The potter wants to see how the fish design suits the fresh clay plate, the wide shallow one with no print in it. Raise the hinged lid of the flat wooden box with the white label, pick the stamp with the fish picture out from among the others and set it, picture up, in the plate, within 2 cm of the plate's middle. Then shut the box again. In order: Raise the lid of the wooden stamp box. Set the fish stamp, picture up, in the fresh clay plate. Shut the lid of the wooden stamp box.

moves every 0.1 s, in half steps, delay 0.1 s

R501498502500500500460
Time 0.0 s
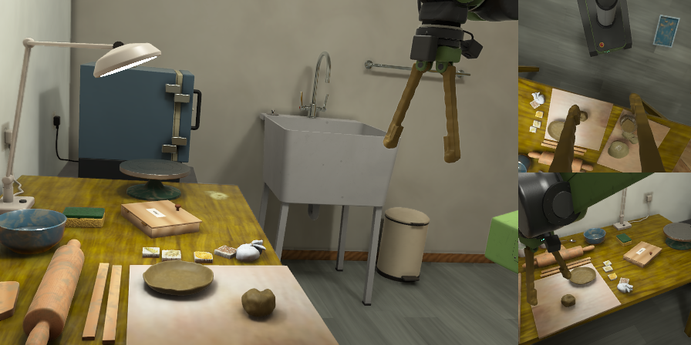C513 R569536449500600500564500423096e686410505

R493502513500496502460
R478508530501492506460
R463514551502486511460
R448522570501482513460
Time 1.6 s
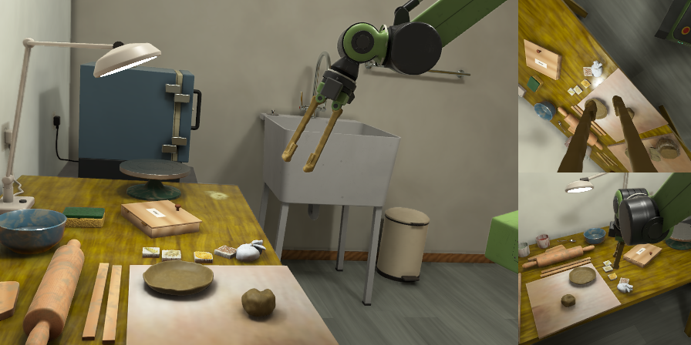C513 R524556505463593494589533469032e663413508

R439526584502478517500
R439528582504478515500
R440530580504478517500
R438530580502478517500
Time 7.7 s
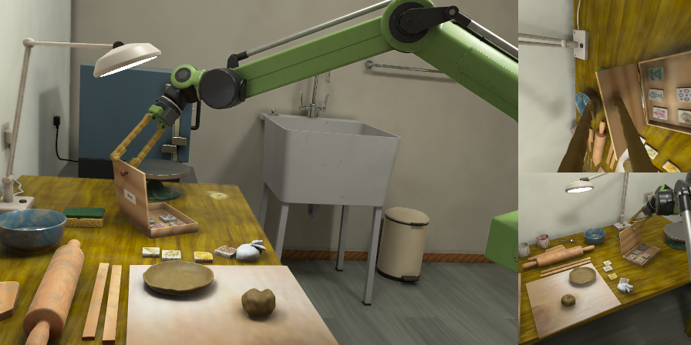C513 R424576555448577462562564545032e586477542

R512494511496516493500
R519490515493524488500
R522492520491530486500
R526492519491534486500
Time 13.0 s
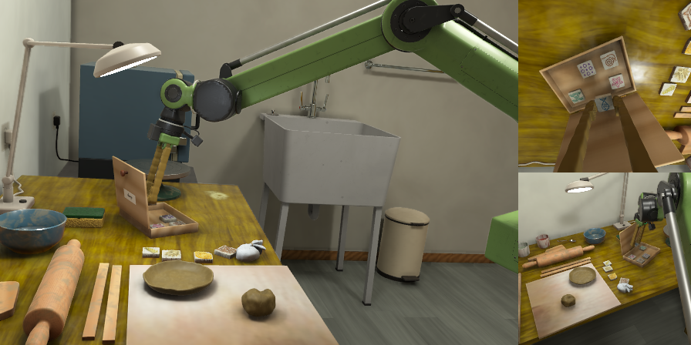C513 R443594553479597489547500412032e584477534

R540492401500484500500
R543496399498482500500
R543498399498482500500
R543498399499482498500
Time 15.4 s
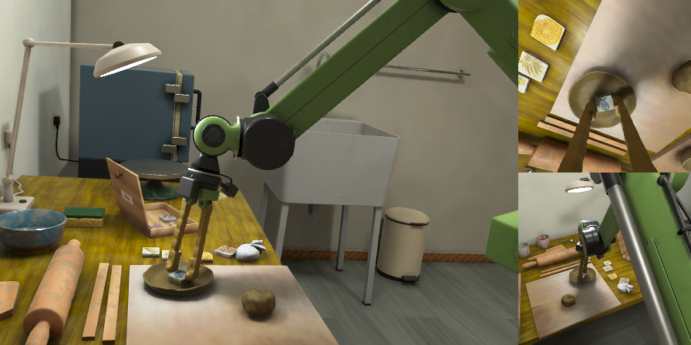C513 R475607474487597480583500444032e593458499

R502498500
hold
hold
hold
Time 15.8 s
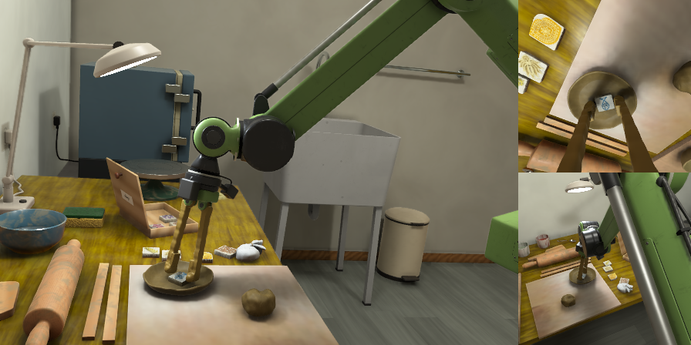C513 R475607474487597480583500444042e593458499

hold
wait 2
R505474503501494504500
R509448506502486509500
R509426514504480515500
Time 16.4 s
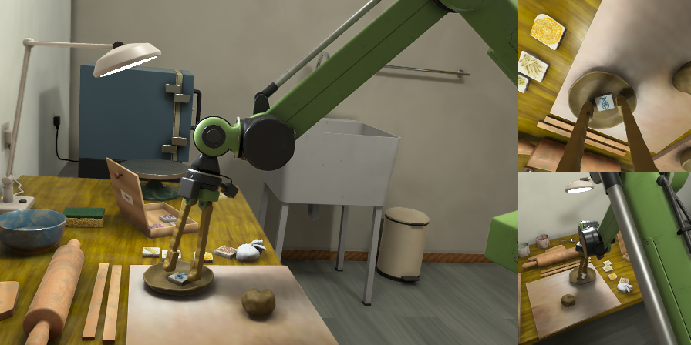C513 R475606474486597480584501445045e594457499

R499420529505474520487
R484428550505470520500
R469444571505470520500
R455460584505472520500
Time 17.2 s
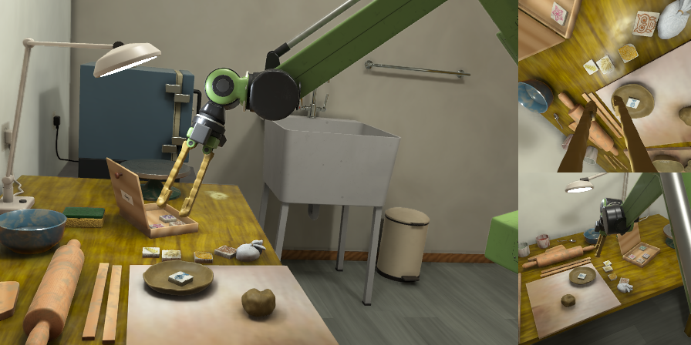C513 R464583499469592479594528484032e603446511

R449472593505474522500
R447472592505474520500
R447472592505472520500
R449472591505472520500
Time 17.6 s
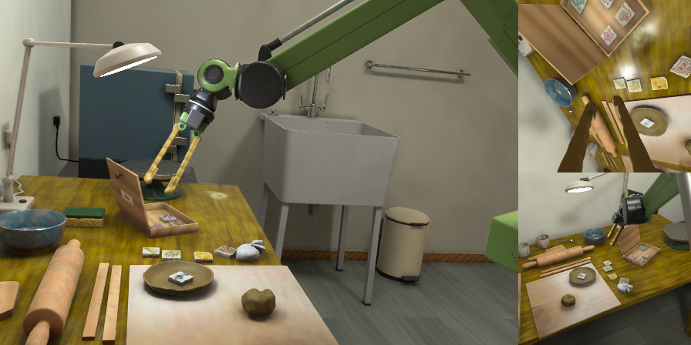C513 R453577519460588475590542505032e601450521

R449472591507472522500
R447472590507472522500
R447474590505472520500
R444486587505474520500
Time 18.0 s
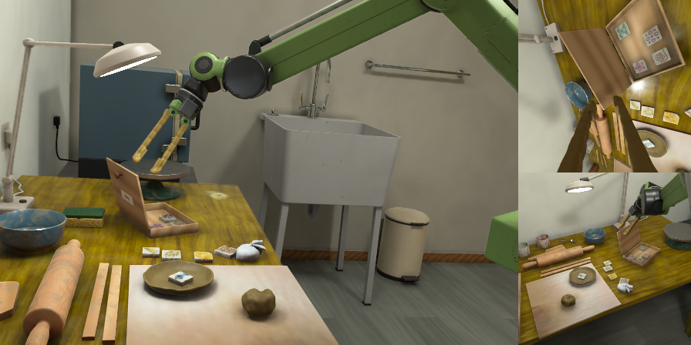C513 R441571539454583469580554526032e597457531

R442496577505474522500
R451504556504478517500
R467510535503486511500
R484508515502494507500
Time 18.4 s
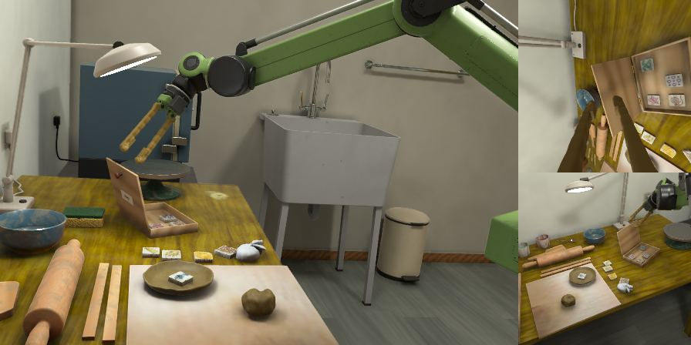C513 R429570556450578463565562543032e590470541

R496502507
hold
hold
R489516495501502502500
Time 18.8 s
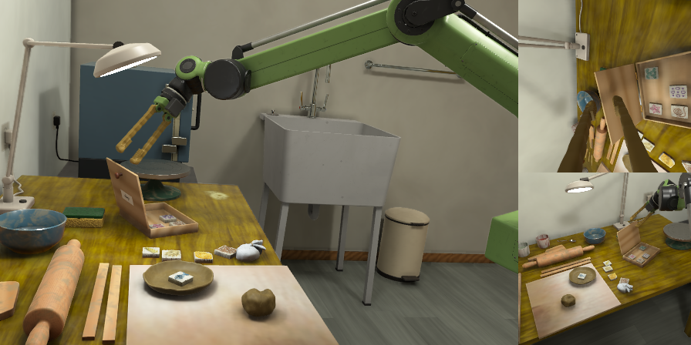C513 R427571557449577462562564545032e588473543

R478530489503504505500
R478532489503502505500
R490522491
R505514503
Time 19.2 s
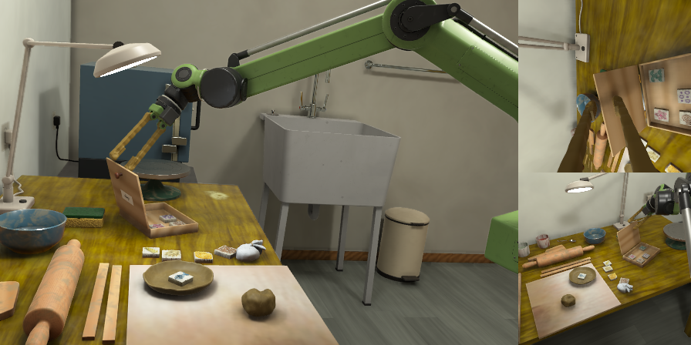C513 R423576555446576464561565545032e586476542

R521506515
R540496530498500501500
R552496541495500503500
R561502548495500505500
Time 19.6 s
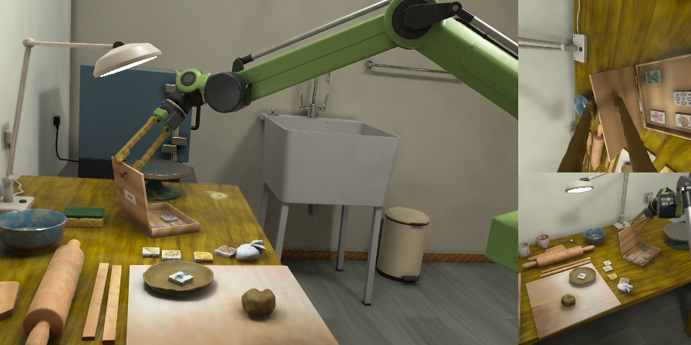C513 R427578558445575464561566545033e588474543

R566508549494500507500
R564522548492498508500
R561534548489498510500
R557546545489498510500
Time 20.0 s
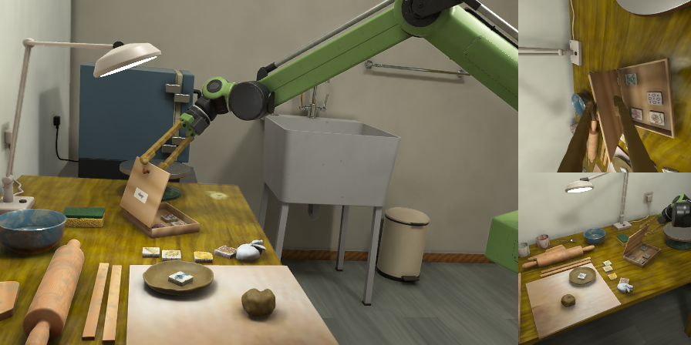C513 R441580568441570460557571542032e594468549

R551554537489498510500
R539562528490498508500
R530564522492498506500
R521550513495498505500
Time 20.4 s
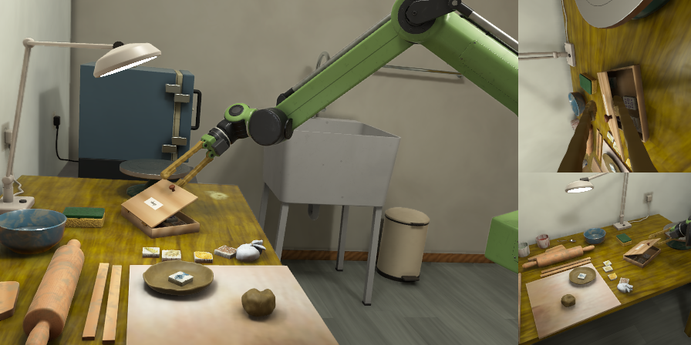C513 R451592576436562454550579536032e595473558

R516534510497498503500
R510524509
R507522506
R504516501
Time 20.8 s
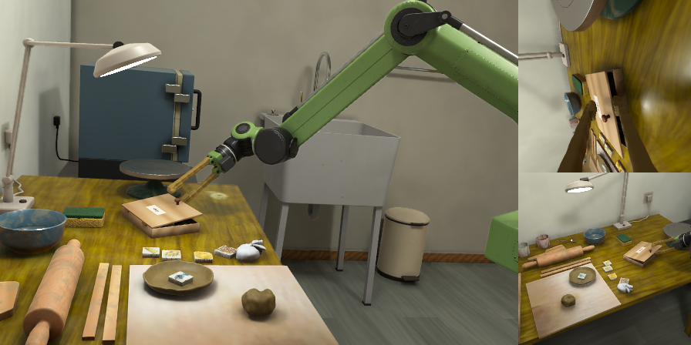C513 R455601578434558452547581534032e593478562

R502510500
R500506500
R502504500
R502502500
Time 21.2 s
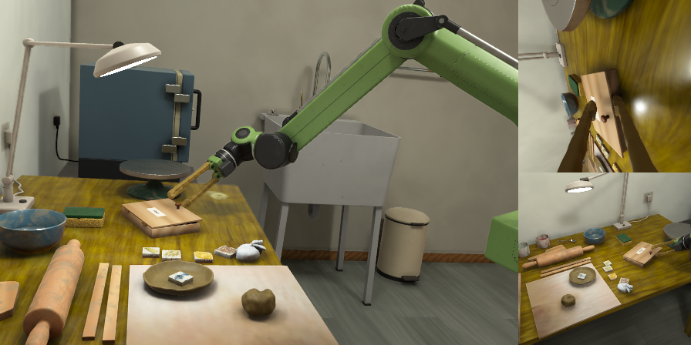C513 R455604578435559452547581535032e593480562

hold
R500502502
R502502500
R502502500
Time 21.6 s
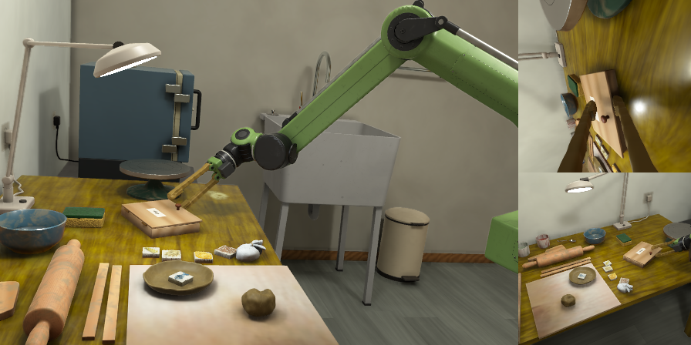C513 R455605578435559452547581535032e592481562

R502500500
R501502502
R501502502
hold
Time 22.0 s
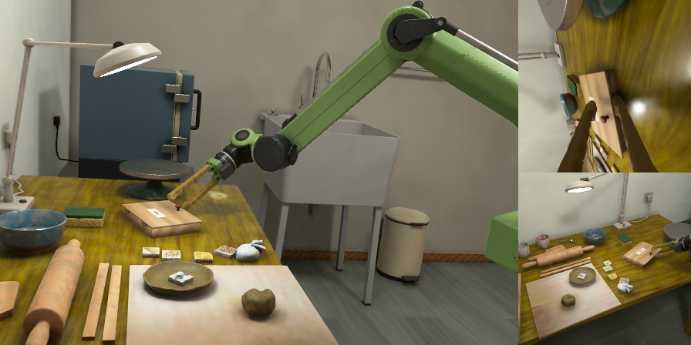C513 R455606578435559452547581535032e592482562

hold
R518492512500500498500
R535480525503500495540
R544450531509500490540
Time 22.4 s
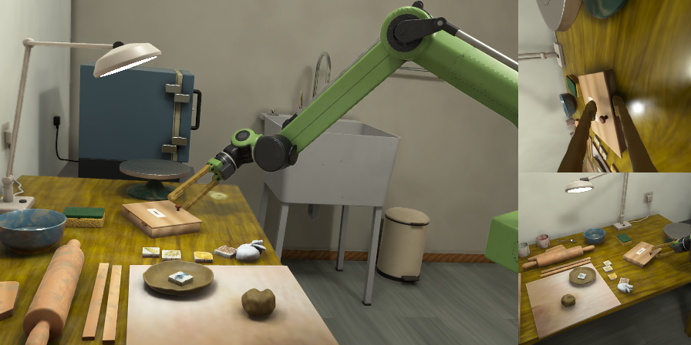C513 R456606579435559452548581535032e593481563

R541426533512500486540
R540410530512500482540
R535410527513500480540
R524426518512500484540
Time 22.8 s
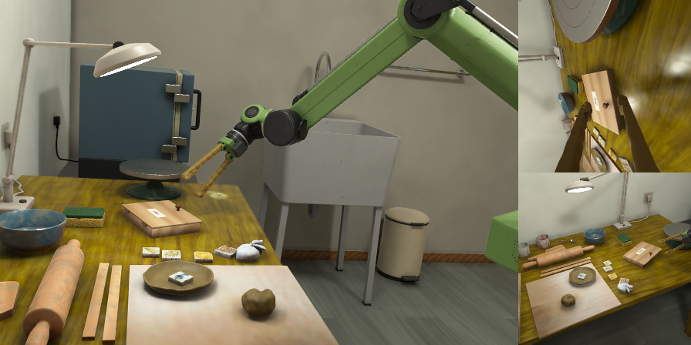C513 R465592586442569457556573541056e601466561

R518448512509500490500
R509474506
R503490503
R501498502500500500500
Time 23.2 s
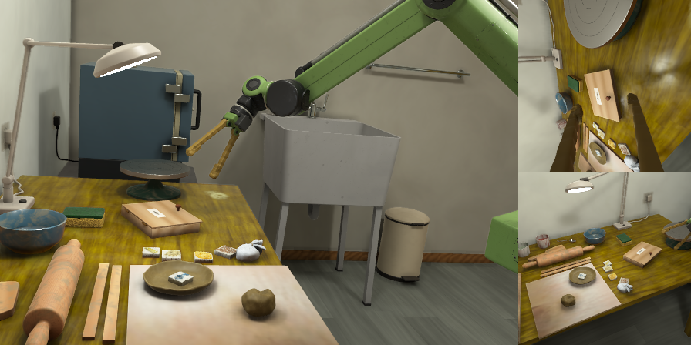C513 R469580588448576462562565545091e607457558

hold
hold
hold
hold
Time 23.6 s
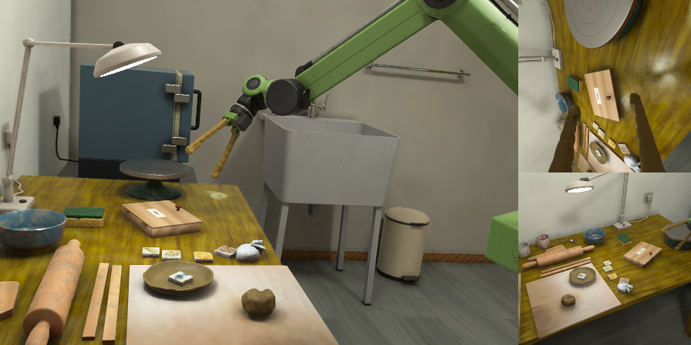C513 R469580589448576462562564545096e607457557

hold
hold
hold
hold
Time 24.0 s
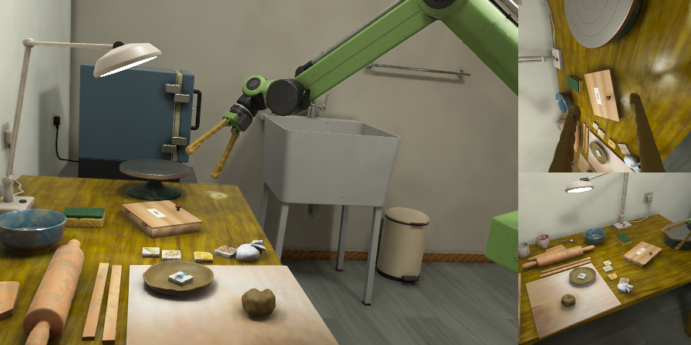C513 R469580589448576462562564545096e607457557

hold
hold
hold
hold
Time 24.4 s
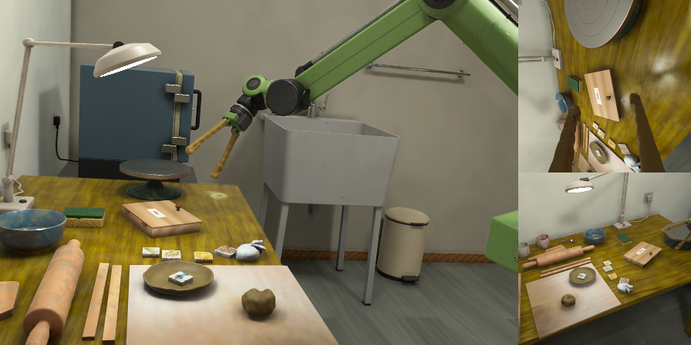C513 R469580589448576462562564545096e607457557

done
